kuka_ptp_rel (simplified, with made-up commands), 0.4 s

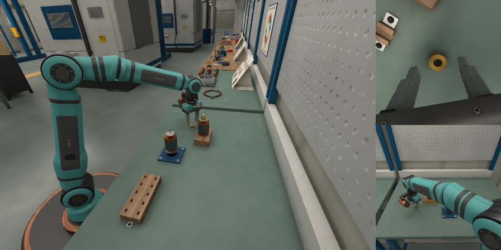R joints -54 9 101 0 70 -96, 459 540 43, 0 -1 -100, -51 -86 1, 54. Camera 829 -254 555, -38 76 -52, 90 43 -3

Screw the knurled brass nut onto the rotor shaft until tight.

PTP_REL {A1 -0.07, A2 -0.13, A3 0.12, A4 -0.32, A5 -0.33, A6 0.10}
